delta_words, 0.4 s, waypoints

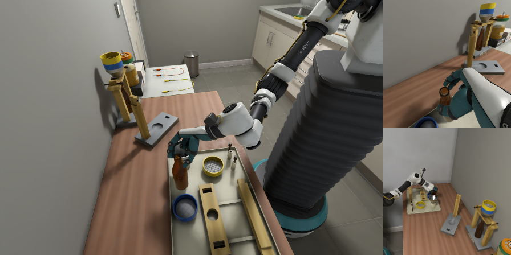R -57 454 333, -44 75 -49, -74 0 67, 44, tips 15 17 125, 24 76 126, 6 75 126, -10 40 66, -21 39 59. Base. Camera 619, -2 69 72, 100 3 0

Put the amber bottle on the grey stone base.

R right 0 tipaway 0 close 15t500506500i500491500m500490500r500500500l500500499 B500500500
